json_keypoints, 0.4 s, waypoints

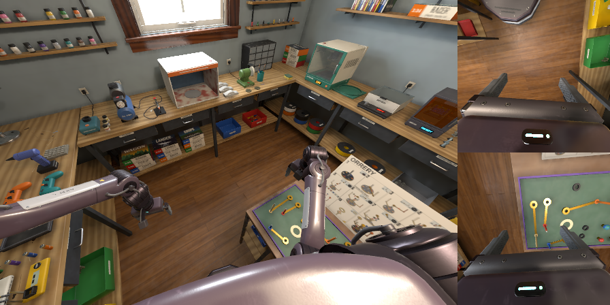R 413 -438 205, 0 0 -100, -96 -29 0, 110. L 458 234 139, 0 0 -100, 0 100 0, 110. Base. Camera 131 -21 855, 64 -17 -75, -26 -97 0
{"right": {"points": [413.2, -438.3, 325.1, 475.0, -419.6, 204.9, 350.5, -457.2, 205.3]}, "left": {"points": [457.7, 233.9, 259.3, 457.8, 298.9, 139.2, 457.8, 168.9, 139.3]}, "base": [0.0, 0.0, 0.000]}

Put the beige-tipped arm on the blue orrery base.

{"right": {"points": [412.3, -437.0, 315.1, 455.8, -425.4, 195.1, 369.7, -451.4, 195.1]}, "left": {"points": [459.0, 233.7, 259.0, 459.0, 298.8, 139.0, 458.9, 168.8, 139.0]}, "base": [-0.1, -0.4, 0.004]}
